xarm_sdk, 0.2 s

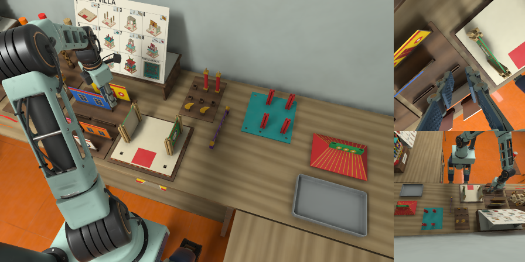R 480 292 960, -1 0 -100, -43 -90 0, 26. Base. Camera -15 -245 1745, 50 19 -85, 31 -95 -3
arm.set_servo_cartesian([479.8, 291.6, 960.3, 179.7, 0.6, -25.4])
arm.set_gripper_position(160)
base.move(0.0, 0.0, 0.0)

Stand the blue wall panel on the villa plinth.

arm.set_servo_cartesian([491.0, 329.9, 958.3, 180.1, 0.3, -42.9])
base.move(-0.1, 0.0, 0.0)
